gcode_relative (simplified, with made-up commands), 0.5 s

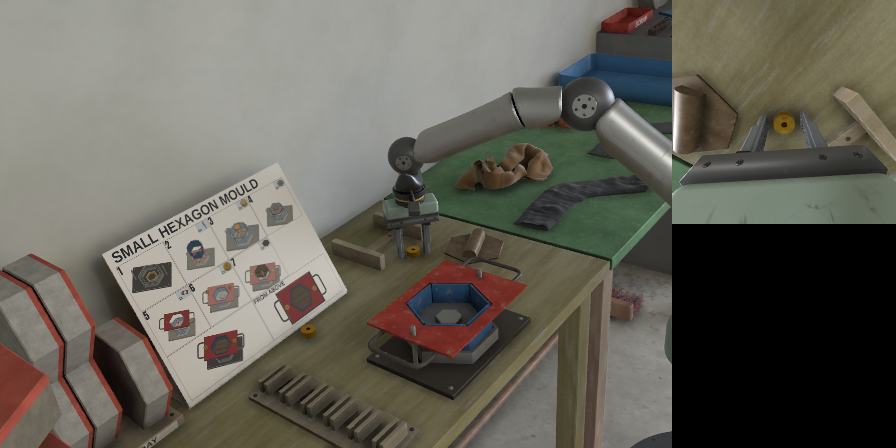R 227 -608 816, 0 0 -100, 75 -67 0, 46. Base. Camera 1370 288 1660, -63 -62 -46, -65 75 -11

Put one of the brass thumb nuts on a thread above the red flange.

G91 G1 X0.0 Y0.1 Z1.9 A0.0 B0.0 C0.0 S0.2
